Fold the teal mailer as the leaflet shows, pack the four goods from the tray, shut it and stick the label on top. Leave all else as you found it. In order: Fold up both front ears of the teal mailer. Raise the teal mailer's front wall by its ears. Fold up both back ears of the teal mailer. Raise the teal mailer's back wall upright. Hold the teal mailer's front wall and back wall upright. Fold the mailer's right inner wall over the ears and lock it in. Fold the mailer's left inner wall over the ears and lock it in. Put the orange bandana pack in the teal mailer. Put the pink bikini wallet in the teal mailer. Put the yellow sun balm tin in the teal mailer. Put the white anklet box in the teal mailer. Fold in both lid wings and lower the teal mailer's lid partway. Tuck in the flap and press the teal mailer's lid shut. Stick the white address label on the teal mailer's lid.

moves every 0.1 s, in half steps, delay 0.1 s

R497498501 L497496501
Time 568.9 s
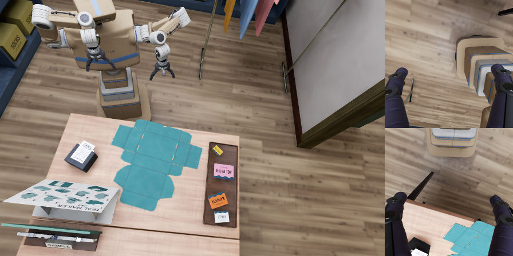C564 R399769466500600500597500522126t500426646i500574647e345704484 L488792477500600500403500478126t500575646i500426647e510717527

R497496503 L497494501
R497488503e505494497 L497488503e506500494
R497478503e506486494 L497478503e509496491
R497472501e506478494 L497470501e508486488
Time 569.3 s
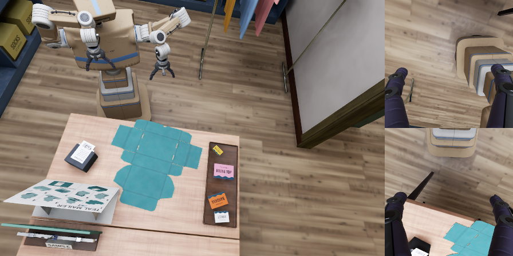C564 R399767466500600500597500522126t500426646i500574647e345703484 L488790477500600500403500478126t500575646i500426647e510717527

R497464501e508470494 L497462501e505476491
R497456503e509464499 L497454501e502466494
R497450503e511462506 L497448503e497458497
R497446501e511460512 L497446503e494454500
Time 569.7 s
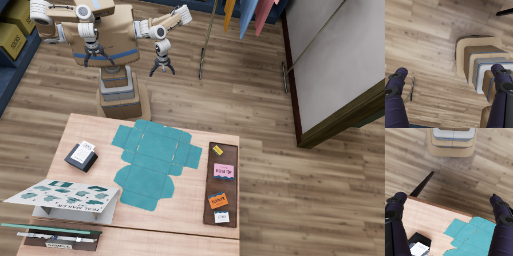C564 R399758466500600500597500522126t500426646i500574647e346696483 L488782477500600500403500478126t500575646i500426647e511711525

R497452501e508458509 L497452501e496456499
R497454503e505460504 L497454501e499458497
R497456501e504460501 L497454501e499458497
R497456501e504458501 L497454501e498456499
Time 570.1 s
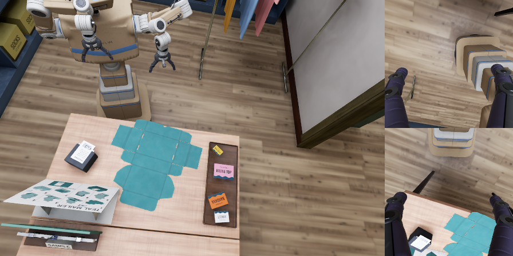C564 R399748466500600500597500522126t500426646i500574647e347687485 L488771477500600500403500478126t500575646i500426647e511702526

R495456503e504460501 L497456501e498458499
R495454503e503460503 L497454501e498458499
R497458503e504460501 L497456503e499460497
R497458501e504460501 L497454501e499458497
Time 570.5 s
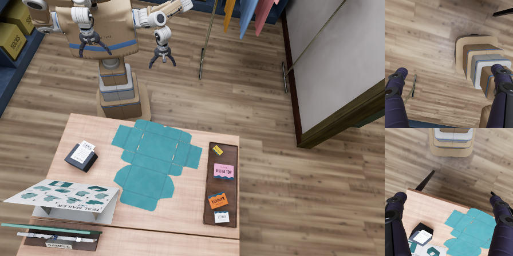C564 R399738466500600500597500522126t500426646i500574647e347677486 L488762477500600500403500478126t500575646i500426647e510692526

R497456501e505460504 L497456501e499460497
R497458503e504460501 L497458501e499460497
R497458503e502460501 L497456503e499460497
R497456501e504460501 L495454503e499458497
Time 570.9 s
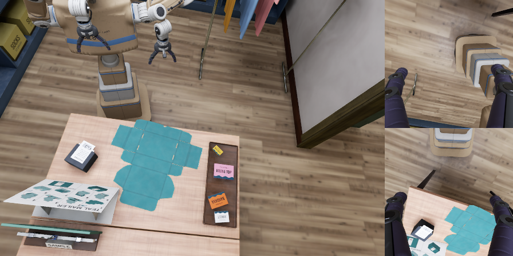C564 R399729466500600500597500522126t500426646i500574647e348668486 L488753477500600500403500478126t500575646i500426647e510683526

R496454501e504460501 L496454501e499458497
R495456503e504460501 L497454501e499458497
R497458503e504462501 L497456501e499460497
R497460501e503462499 L497460503e501460498
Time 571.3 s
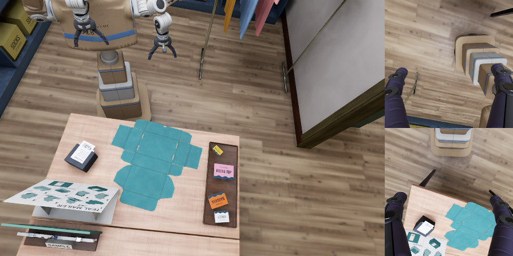C564 R399720466500600500597500522126t500426646i500574647e348659486 L488743477500600500403500478126t500575646i500426647e510673526

R497456501e504458501 L497454503e499458497
R497456503e503460499 L497454501e499458497
R497458503e504462499 L497456501e499460497
R495458503e503462499 L497458503e499460497
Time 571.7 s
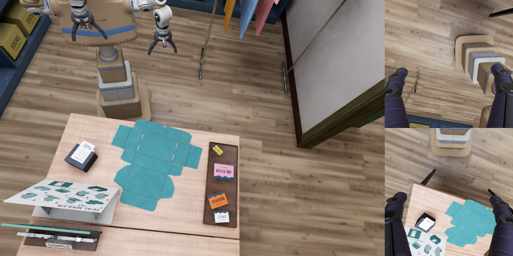C564 R400711466500600500597500522126t500426646i500574647e348650486 L488734477500600500403500478126t500575646i500426647e510664526

R495460503e501462496 L495460503e501462498
R497466503e499462491 L495466503e503464497
R497476501e499470489 L497474501e504472495
R497484501e502484494 L497482501e501484496
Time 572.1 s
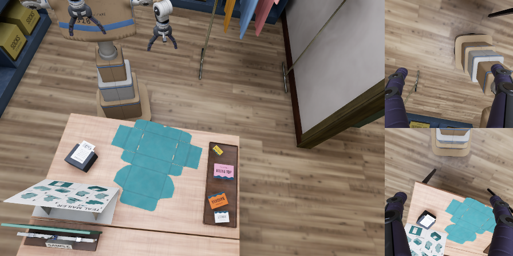C564 R400703466500600500597500522126t500426646i500574647e347641486 L488727477500600500403500478126t500575646i500426647e510655526

hold
hold
hold
hold
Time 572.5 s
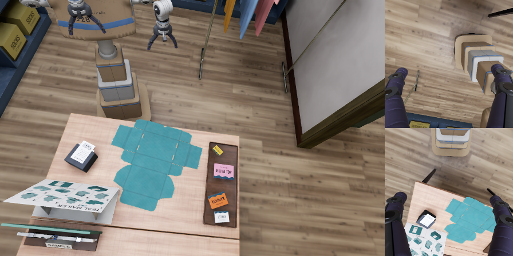C564 R400702466500600500597500522126t500426646i500574647e347639485 L488726477500600500403500478126t500575646i500426647e510653526

R495498503
hold
B503504498
B507511495
B512517492
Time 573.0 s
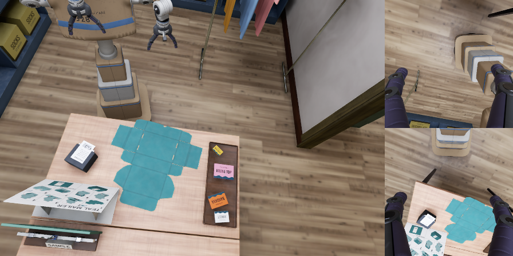C564 R399702466500600500598500522126t500426646i500574647e348639484 L488725477500600500402500478126t500575646i500426647e511653525

B517523489
B521530486
L501498503 B525536484
B529541482
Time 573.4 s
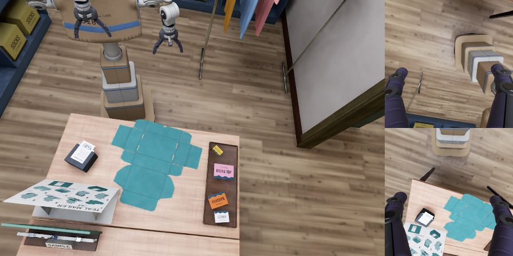C564 R409702461500600500598500519126t500426646i500574647e358639481 L497725468500600500402500481126t500575646i500426647e522653516

B532545479
B535550477
B537552476
B539554475
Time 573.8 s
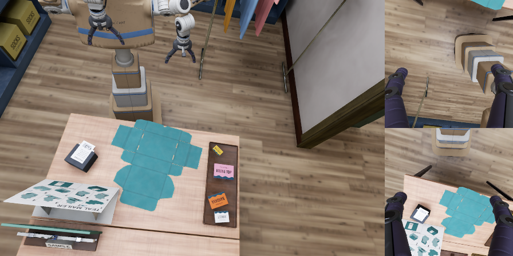C564 R426702450500600500599500513126t500426646i500574647e377639474 L515725453500600500401500487126t500575646i500426647e543653499

B541557473
B541558473
B541557473
B540555474
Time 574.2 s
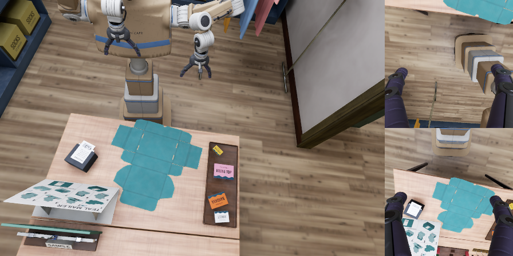C564 R447702435500600500600500505126t500426646i500574647e399639463 L536726431500600500400500495126t500575646i500426647e567653475

B539554475
B536551477
B533547479
B531543480
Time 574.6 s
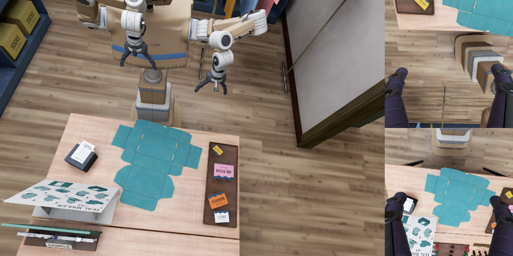C564 R466702419500600500600500497126t500426646i500574647e419639451 L554726408500600500400500503126t500575646i500426647e588653450

B527538482
B524533484
B519527487
B514521491
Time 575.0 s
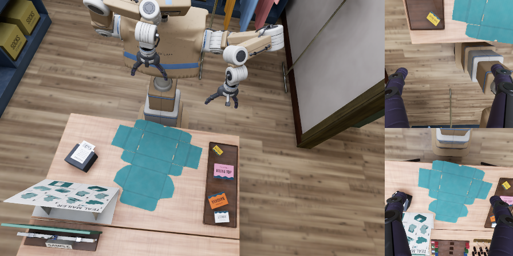C564 R479702407500600500600500492126t500426646i500574647e434639441 L566725391500600500400500508126t500575646i500426647e602653430

B510514494
B505507497
hold
hold
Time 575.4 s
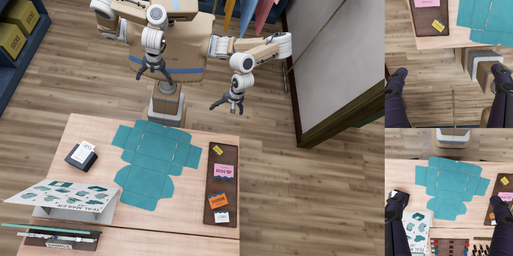C564 R484702402500600500599500490126t500426646i500574647e439639437 L571726384500600500401500510126t500575646i500426647e607653423

hold
hold
hold
hold
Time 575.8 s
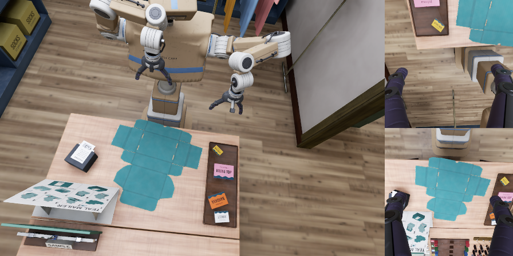C564 R483702403500600500599500490126t500426646i500574647e440639437 L570725384500600500401500510126t500575646i500426647e607653423

hold
hold
hold
hold
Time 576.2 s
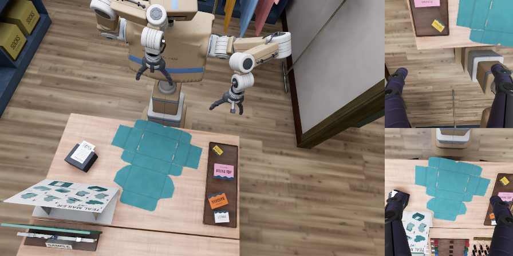C564 R483702403500600500599500490126t500426646i500574647e440639437 L570725384500600500401500510126t500575646i500426647e607653423

L499498502
hold
hold
hold
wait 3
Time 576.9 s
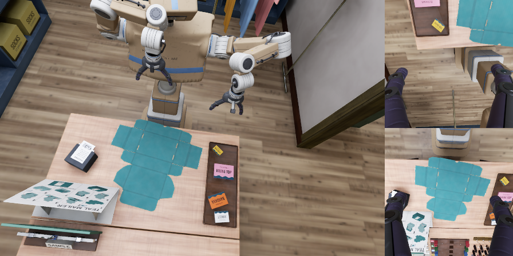C564 R483702403500600500599500490126t500426646i500574647e440639437 L571726384500600500401500510126t500575646i500426647e607653423

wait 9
R491524503498480499500t500506500i500493500e475502487 L492510504t500493500i500507500e499500497
R482550504497458497500t500512500i500488500e448504478 L486524504499502502500t500488500i500512500e497500497
R475568506497442497500t500511500i500489500e439510473 L478538503t500489500i500511500e499510489
R472576508497434497500t500509499i500490499e445518469 L473548504499502504500t500491500i500511500e504520480
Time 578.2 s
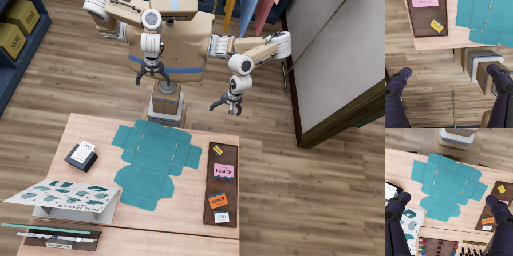C564 R481710403501600499599500511113t500434646i500564647e434639435 L569730384499600500401499511114t500565646i500435647e607653423

R475578506497432497500t500507500i500489500e454528459 L472558503498504506500t500493500i500511500
R477580507497430497500t500506500i500489500 L472564503498504506500t500495500i500511500
R475578506494432498500t500506500i500488500 L469566504498504506500t500495500i500511500
R473578506494434498500t500506500i500489497 L467564504498504506500t500494500i500511498
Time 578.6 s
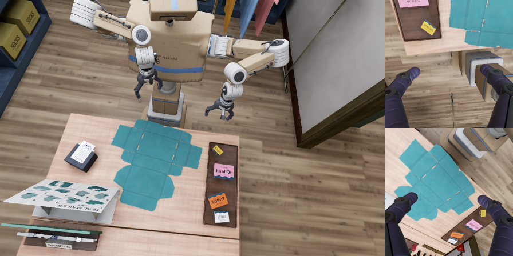C564 R476728403503600498581499559092t500444646i500552647e423644427 L563743384496600500401496514092t500557646i500448647e607658418

R473578506494432498500t500507500i500489493 L467564504498504506500t500493500i500511494
R475580506494432498500t500508500i500487487 L469566504t500492500i500512488
R475578506492432499500t500508498i500488487 L469566504499502504500t500492498i500512486
R473580506492432499500t500508494i500496493e490534473 L469566504498504506500t500492495i500504493
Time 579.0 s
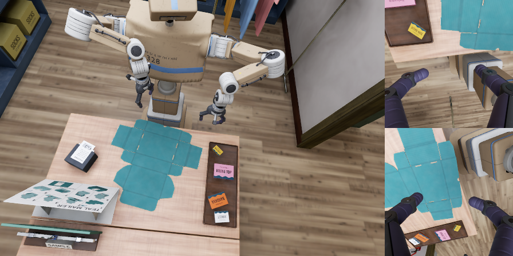C564 R471746404506600496541501591066t500453646i500535637e417652420 L556759385493600499401493516068t500548646i500464638e605666410

R475578506492434499500t500508492i500497496 L470564503498504506500t500492492i500503495
R475578506491434501500t500510489i500499498 L469564504498504506500t500491489i500502497
R473578506491432501500t500511492i500498499 L467566504498504506500t500490491i500500499e484556467
R473580506491430501500t500510499i500490496 L468566502498504506500t500491499i500507498
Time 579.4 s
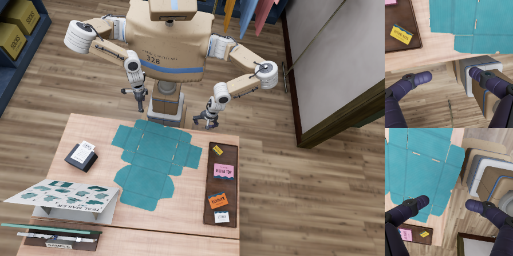C564 R465764405508599494490507599049t500465636i500531631e416660414 L549774385489599499402490519051t500536636i500469631e601675402

R473578504489432501500t500498500i500500499 L470566503498504506500t500503502i500501500
R475578506489432501500t500498496i500502500 L469566504496502505500t500501497
R475580506489432503500t500499495i500504501 L469566504496502505500t500500494i500498500e482570479
R475580506487432502500t500501497i500502501e473584478 L469564504498504506500t500496497i500504498
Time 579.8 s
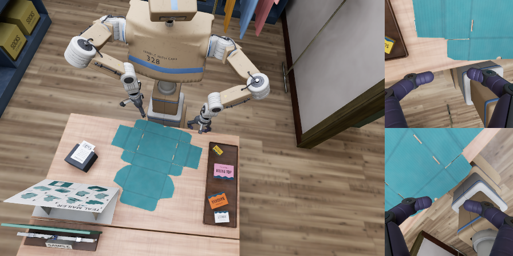C564 R460782405511599492443513581045t500467632i500529630e413673408 L542789385486599498403487521046t500534634i500471631e597687396

R475578504487432502500t500501499e450602485 L472560503498504506500t500493499i500512495
R473578504487432502500e442614496 L474554502t500500499i500499500
R475572506489440503500e452596505 L478542503497502503500t500501498i500495502e486524491
R481556506491450503500e465570509 L484528503e489530496
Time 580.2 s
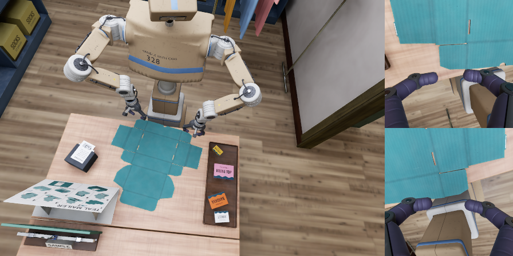C564 R455800406514598490411517542045t500469630i500530631e404694405 L537802385483599498404484524038t500530631i500475629e592699392

R490532505493470502500e478540508 L493514502e496522499
Re494514504 L499502502499500502500e502504501
R499498502
hold
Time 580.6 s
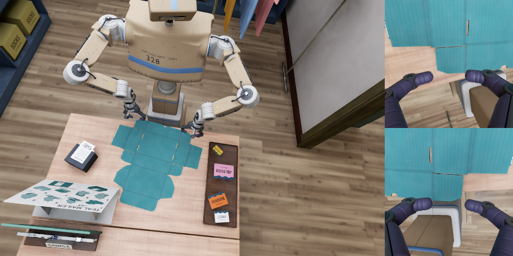C564 R453806406515598489405517525045t500469630i500530631e400704406 L535806385482598497405483524044t500531630i500470631e591703392

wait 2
R501496503 L499496504
R501494504 L499494504
hold
L499496504
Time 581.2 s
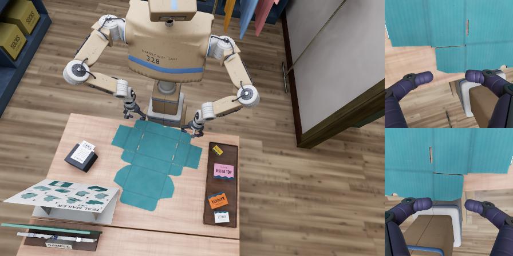C564 R453805406515598489405518525045t500469630i500530631e400703406 L535805385481598497405483524044t500531630i500470631e591702392

hold
hold
R499520502 L499520502
R499544502e494548506 L497542503
R497560503e489568513 L497558503
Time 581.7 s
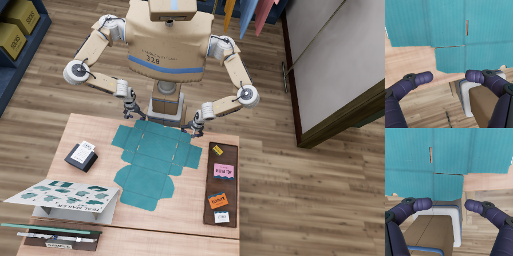C564 R453807406515598489405518525045t500469630i500530631e400705406 L535807385481598497405483525044t500531630i500470631e591703392

R496564505e493564515 L495564503e486556504
R497554503 L497554503e495558509
R499538504 L499538502
R501526504 L501526503
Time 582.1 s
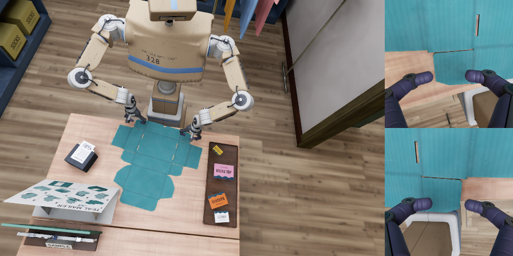C564 R453820406515598489405517525045t500469630i500530631e399717409 L534820385482598498405483524044t500531630i500470631e588714392

R499516502e497520508 L501516503
R499508502e496516507 L499508502
R499500502
hold
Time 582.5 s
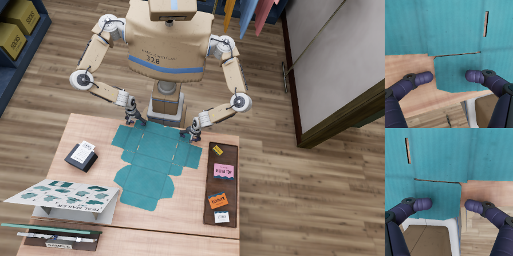C564 R453825406515598489405517525045t500469630i500530631e399722410 L534825385481598497405483524044t500531630i500470631e588718393

hold
R499500502 L501500503
R499502502 L501502503
hold
hold
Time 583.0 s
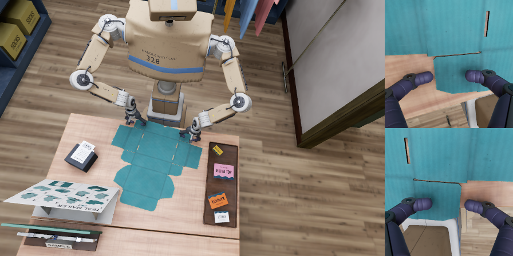C564 R453825406515598489405518525044t500469630i500530630e398722411 L534825385481598497405483524044t500531630i500470631e588719393

R506500500500498500500i500501501 L494500504i500499500
R509498499i500502501 L492500506
R511498497 L490498505
R513500498 L487498506
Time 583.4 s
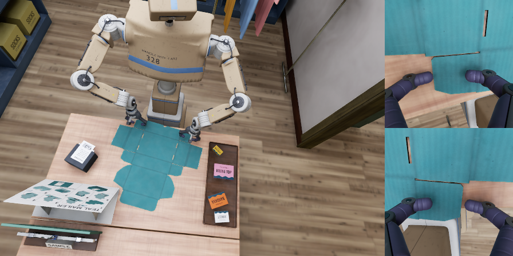C564 R453825406515598489404517524045t500469630i500530630e399722410 L534825386482598497405483525045t500531630i500470630e587719393

R513500500 L488498504
R513498500 L488496504i500500501
R511488499 L488488504
R510478501i500496502 L490476505i500503501
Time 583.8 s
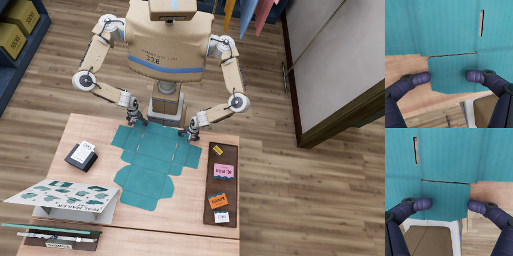C564 R455825406515598489404517524049t500469630i500534630e402722409 L532825386482598497404483524048t500531630i500466630e585719393

R511468499i500494500 L490468505i500506500
R513462498i500492499 L485462506i500507499
R520458496i500490498 L478458508i500509498
R528456497i500488497 L472456509i500511497
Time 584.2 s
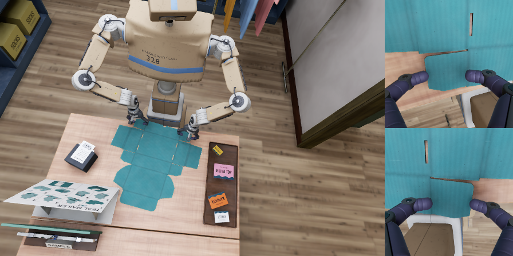C564 R457819405515598489404517524052t500469630i500538633e402718408 L530819387482598497404483524051t500531630i500463633e585716392

R538458494i500486497 L463458511i500513497
R545464492i500484496 L455464515i500515496
R554472491499500496500i500483496 L446472516503500505500i500516497
R556482489499500491500i500483497 L444482517504500508500i500515498
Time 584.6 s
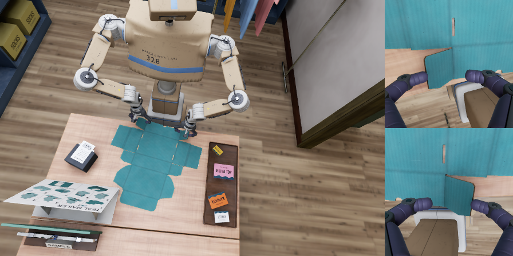C564 R463811404514598489404516524052t500469630i500538631e408713405 L524810388483598497404484524050t500531630i500464630e581710390

R556490489496500486500i500488500 L446492516504500514500i500509501
R551496492494500479500i500496503 L451496515506500521500i500502502
R544506494493500470500i500500503 L457504515508500528500i500498503
R540516494491500465500i500503503 L461516515509500535500i500496503
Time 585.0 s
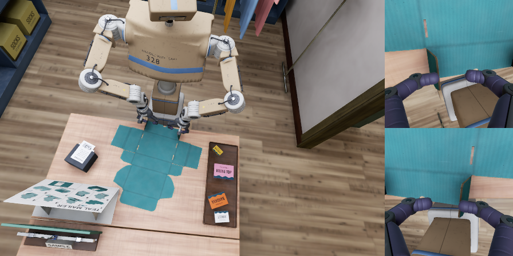C564 R474808401523597488406525523035t500469630i500520627e411713404 L513808391474597500406475524036t500531630i500479628e578712389

R525528496489500463500i500506503 L473528510509500537500i500494503
R511538497489500463500i500508503 L485536506509500537500i500493503
R506540500490500467500i500508502 L491538503506498534500i500494502
R506534500492500474500i500507501 L492534504504498527500i500494502
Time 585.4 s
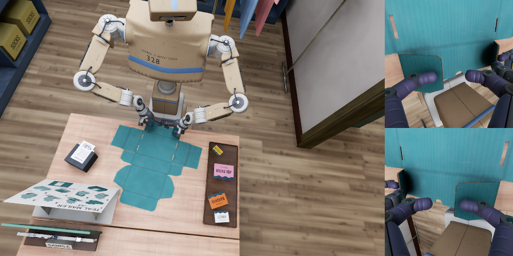C564 R481814399546587482416550521039t500469630i500524630e399725411 L506814393451587507416450521040t500531630i500474630e587722394

R504520501495500484500i500506501 L497522503503500516500i500495501
Ri500505500 Li500495501
Ri500504500 Li500496500
hold
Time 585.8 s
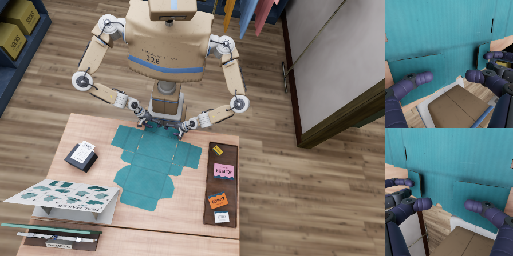C564 R482818399556580479422560519045t500469630i500530631e395732417 L505818393440580509422440520045t500531630i500470632e590728398

R499500504501500503500t500504500i500497500 L501498503499500497500t500493500i500503499
R496494507504500514500t500510500i500494500 L504494506496500486500i500510499
R490486511506500525500t500503499i500497499 L508488509494498475500i500505499
R487482513508500532500t500507497i500490496e552456458 L512482508492498468500t500497500i500505500
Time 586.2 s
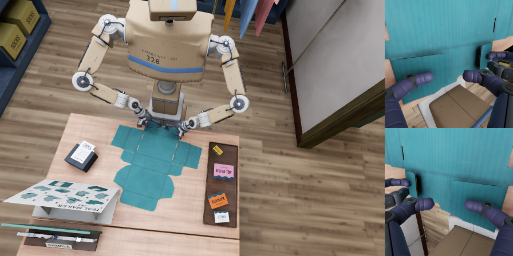C564 R482818399553583480420556520039t500473630i500529631e396731415 L506818393444583508420444520038t500526630i500472631e589727397

R487480515509500535500t500511495i500482492e567452457 L514480509491500465500i500504500
R486480516509500537500t500515493i500477488 L518482508491500463500t500498500
R482484517509498537500t500513495i500482492 L523484508491500463500t500501499i500503499e434462476
R472490520509500537500t500507499i500491498 L532490506491500463500t500495498i500510496
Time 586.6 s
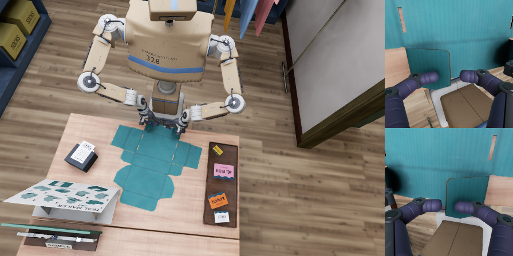C564 R478815402531594485409533523010t500485625i500512623e409722407 L509815395466594501408467522028t500523630i500478630e580720391

R465496524509500537500t500489507i500516511 L539496504491500463500t500495498
R460504520508500534500 L544504500492500468500
R459508516505500529500t500488505 L542506495494500473500t500502502i500494503
R473504510503500518500t500496501i500506502 L527504496496500482500
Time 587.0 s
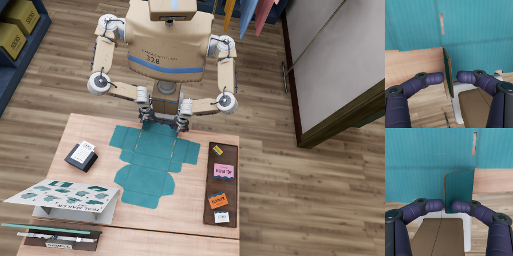C564 R470815407506599492403508524017t500482629i500515629e421717404 L518815395491599495403492524015t500518628i500487627e568715389

L508500501
Rt500501500
Rt500501500
Rt500506500i500495500 Lt500493500i500505500
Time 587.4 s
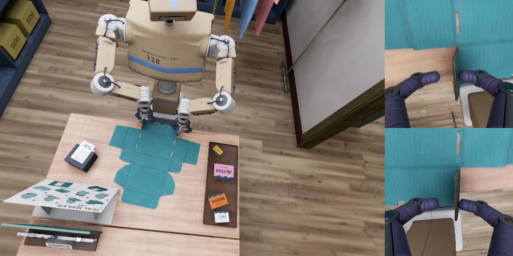C564 R467816408498600493403500524027t500478630i500521631e424717404 L522816394499600493403501524026t500522630i500479630e565715389

L499496502502500501500t500493500i500505500
Ri500495500 Li500505500
Rt500503500i500495500 L499498502t500497500i500505500
Ri500495500 Li500505500
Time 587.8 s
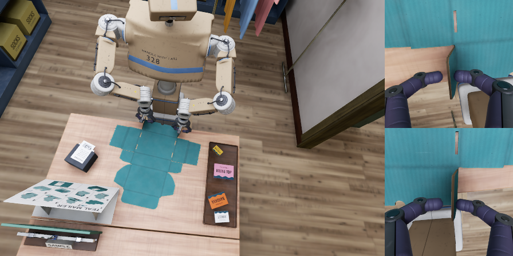C564 R467816408498600493403500524017t500483630i500517631e424717404 L522816394499600494403500524014t500515630i500484630e565715389

Rt500502500i500495500 Lt500498500i500505500
Rt500503500i500494500 Lt500497500i500505500
Rt500504500i500494500 Lt500496500i500505500
Rt500504500i500494500 Lt500496500i500505500
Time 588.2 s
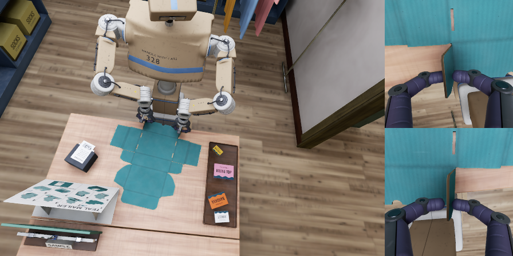C564 R467816408498600493403500524008t500487630i500511631e424717404 L522816394499600494403500524006t500512630i500490631e565715389

Rt500504499i500494499 Lt500496500i500505500
Rt500504499 Lt500498500i500501500
Rt500500499i500497498 Lt500499498i500503497
Rt500502498i500494496 Lt500497496i500507495
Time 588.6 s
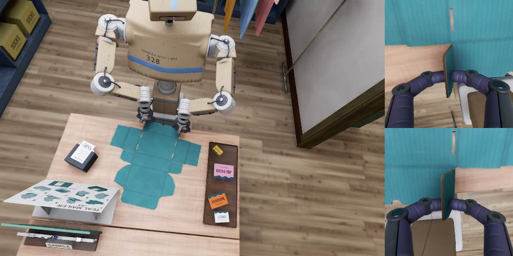C564 R467816408498600493403500524001t500490631i500508632e424717404 L522816394499600494403500524000t500509631i500492631e565715389

Rt500505496i500490493 Lt500495495i500510493
R497498503i500490493 L498498506i500509495
R484498509500492500500t500506497i500490494 L487496525500492500500t500495497
R470498515500484500500 L474496546498484499500
